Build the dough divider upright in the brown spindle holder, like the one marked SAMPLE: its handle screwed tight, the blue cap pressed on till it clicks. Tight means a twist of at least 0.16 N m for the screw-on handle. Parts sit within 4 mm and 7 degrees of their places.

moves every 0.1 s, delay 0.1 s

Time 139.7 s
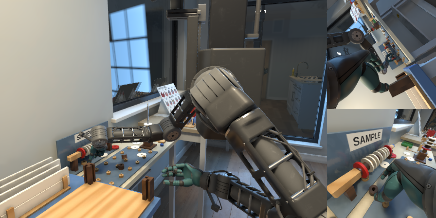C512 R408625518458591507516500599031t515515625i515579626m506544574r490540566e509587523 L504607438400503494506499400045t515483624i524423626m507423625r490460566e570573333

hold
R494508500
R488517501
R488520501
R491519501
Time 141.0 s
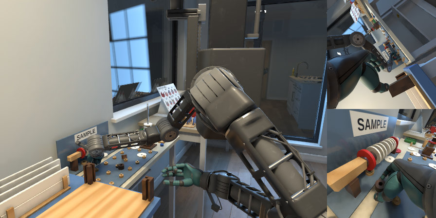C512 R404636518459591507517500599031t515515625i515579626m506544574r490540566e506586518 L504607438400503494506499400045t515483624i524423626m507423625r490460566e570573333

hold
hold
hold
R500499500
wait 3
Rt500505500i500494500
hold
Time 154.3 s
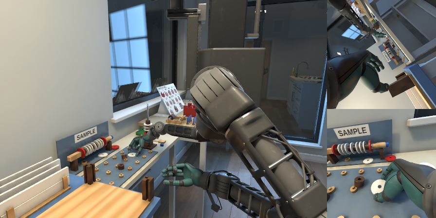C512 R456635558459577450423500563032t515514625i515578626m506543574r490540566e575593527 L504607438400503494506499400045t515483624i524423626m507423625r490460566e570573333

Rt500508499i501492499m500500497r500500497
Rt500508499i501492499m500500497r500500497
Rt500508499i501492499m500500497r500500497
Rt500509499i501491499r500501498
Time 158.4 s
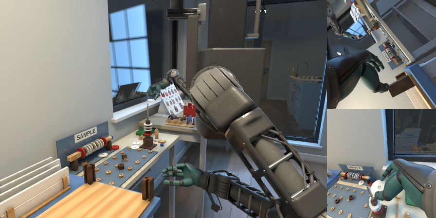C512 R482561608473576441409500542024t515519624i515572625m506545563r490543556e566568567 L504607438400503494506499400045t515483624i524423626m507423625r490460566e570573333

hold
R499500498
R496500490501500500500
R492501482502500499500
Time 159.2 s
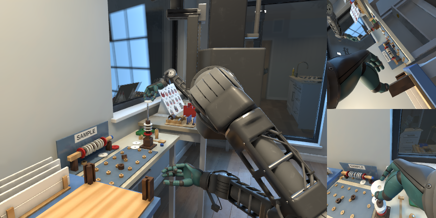C512 R478561599474579444409500542024t515520624i516572625m506545563r490543556e567571564 L504607438400503494506499400045t515483624i524423626m507423625r490460566e570573333

R499509497i500492498
R499513499
R500519500
R500525501
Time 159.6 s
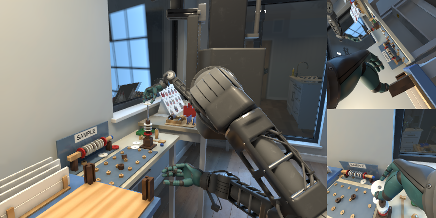C512 R477565597474579445409500542024t515519625i515572625m506545563r490543556e568573562 L504607438400503494506499400045t515483624i524423626m507423625r490460566e570573333

R500533501
R500539500
R500541500
R500537500
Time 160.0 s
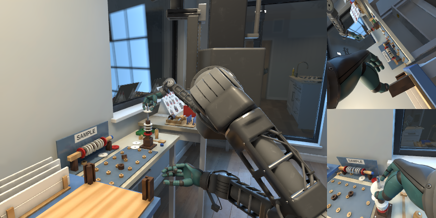C512 R477578597474579445409500542023t515520625i515571625m506545563r490543556e569577557 L504607438400503494506499400045t515483624i524423626m507423625r490460566e570573333

R500526500
R500516500
hold
R500502500
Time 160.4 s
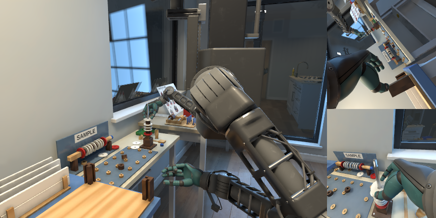C512 R477590597474579445409500542024t515520625i515572625m506545563r490543556e570581554 L504607438400503494506499400045t515483624i524423626m507423625r490460566e570573333

hold
R500500500
Ri501493499
Rt501505499i501496499m500499503r500499502
Rt500499499i500502500m500498507r500499505
Rt500496500i500506500m500499507r500497509
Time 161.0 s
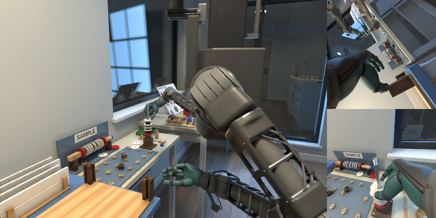C512 R477591597474579445409500542023t515520624i515572625m506545563r490543556e570581553 L504607438400503494506499400045t515483624i524423626m507423625r490460566e570573333

R500498501t500495500i500507500m500500506
R503491507m500500506r500499505
R505482513
R504471515500500499500
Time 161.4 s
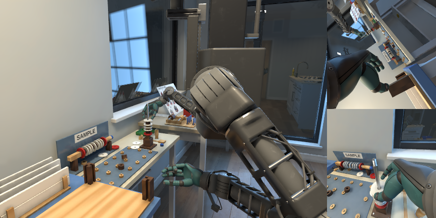C512 R477589598474579445409500542030t515516624i515578625m506544572r490540565e570580554 L504607438400503494506499400045t515483624i524423626m507423625r490460566e570573333

R501463511499500498500
R493458496498500497500e496483519
R485458479498499497500e495485516
R481459470498499497500
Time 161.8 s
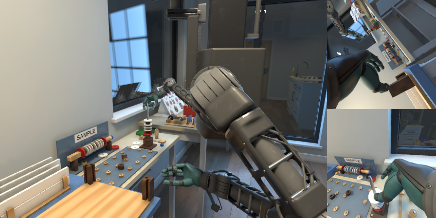C512 R477574601476579443409503542031t515515624i515579625m506543575r490540566e568574562 L504607438400503494506499400045t515483624i524423626m507423625r490460566e570573333

R480460468498500497500
R478469464497500496500
R475482460497499496500
R475506461497499496500
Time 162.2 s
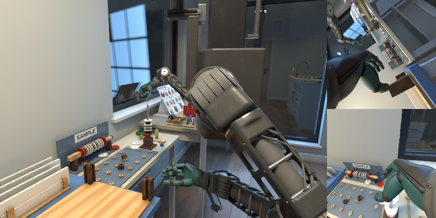C512 R468558588481578441409509541031t515515624i515579625m506543575r490540566e564568568 L504607438400503494506499400045t515483624i524423626m507423625r490460566e570573333

R478527465496499496500
R483542472496500496500
R486548478498500497500
R488551481498500497500
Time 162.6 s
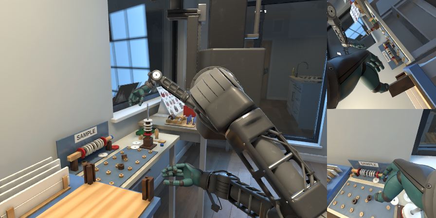C512 R458567573487576437409517539031t515515624i515579625m506543575r490540566e562569567 L504607438400503494506499400045t515483624i524423626m507423625r490460566e570573333

R489552482498500497500
R489552483498500497500
R489551483498499498500
R488551483498499498500
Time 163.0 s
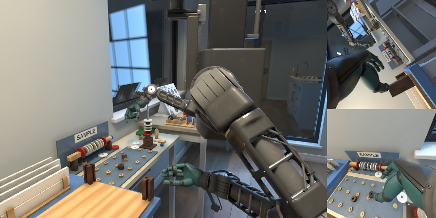C512 R453589565491575434410522538031t515515624i515579625m506543575r490540566e562576561 L504607438400503494506499400045t515483624i524423626m507423625r490460566e570573333

R488551483499500497500
R489551484499500497500
R490549484498500497500
R492540487
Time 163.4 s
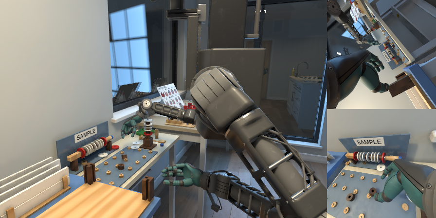C512 R448611557494573432411527536031t515515624i515579625m506543575r490540566e559581556 L504607438400503494506499400045t515483624i524423626m507423625r490460566e570573333

R494528491500500499500
R497515495
hold
hold
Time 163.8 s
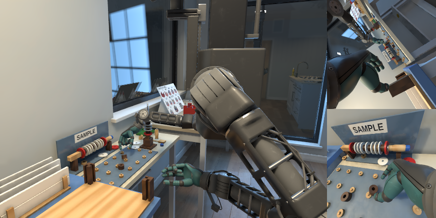C512 R445624553496572431411529535031t515515624i515579625m506543575r490540566e556584552 L504607438400503494506499400045t515483624i524423626m507423625r490460566e570573333

hold
R499506492
R498513483499501500500
R498517480
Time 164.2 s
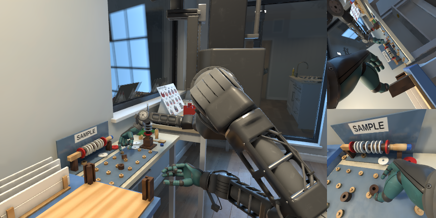C512 R445626551496572431411529536031t515515624i515579625m506543575r490540566e556585552 L504607438400503494506499400045t515483624i524423626m507423625r490460566e570573333

R500517484
R501514490
R502510495
R501505498
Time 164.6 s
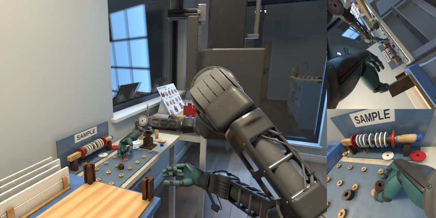C512 R445632545496572430412530536031t515515624i515579625m506543575r490540566e557587548 L504607438400503494506499400045t515483624i524423626m507423625r490460566e570573333

hold
hold
Rt500506500i500496500
hold
Rt500506500i500496500
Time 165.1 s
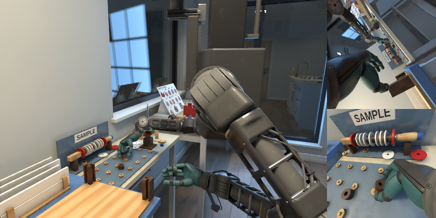C512 R445633544495572430412529536027t515518624i516577625m506543575r490540566e557588548 L504607438400503494506499400045t515483624i524423626m507423625r490460566e570573333

Rt500504500i500496500
Rt500503500
Rt500503500i500497500
Rt500503500i500497500
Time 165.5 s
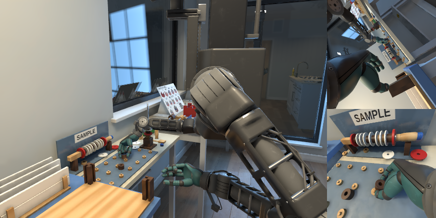C512 R445633544495572430412530536020t515523624i516572625m506543575r490540566e557588547 L504607438400503494506499400045t515483624i524423626m507423625r490460566e570573333

Rt500504500
Ri499497500
R500499501t499504500i499497500
R499492502t500501500i500499500
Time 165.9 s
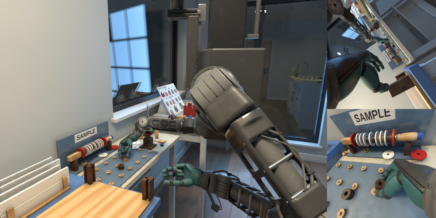C512 R445633544495572430412530536016t515526624i515570625m506543575r490540566e557588547 L504607438400503494506499400045t515483624i524423626m507423625r490460566e570573333

R499482503t500507498i501494499m500500498r500500499
R500467504t501513496i502488497m500500497r500500497
R503455507t502514496i502485496m500500497
R507449513502499501500t502514496i502485496m500500497r500500497
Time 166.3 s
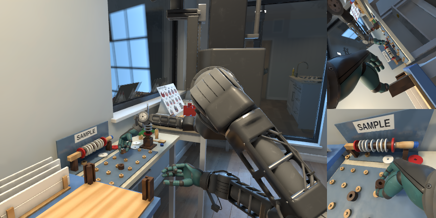C512 R445623546495572431412529536013t515528624i516570625m506543572r490541564e557586550 L504607438400503494506499400045t515483624i524423626m507423625r490460566e570573333

R511449519504499502500m500500497r500500497
R513451523505500502500t501514496m500500497
R514451524505500502500m500500497r500500497
R514451524505500502500
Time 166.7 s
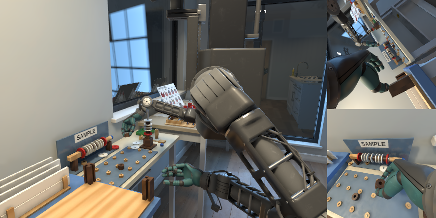C512 R450601554493576435411525538013t516528624i516569625m506543569r490541561e561580557 L504607438400503494506499400045t515483624i524423626m507423625r490460566e570573333

R514451524505500502500m500500497r500501497
R514452525505499502500
R514452526505499502500m500500497r500501498
R516454528505500503500
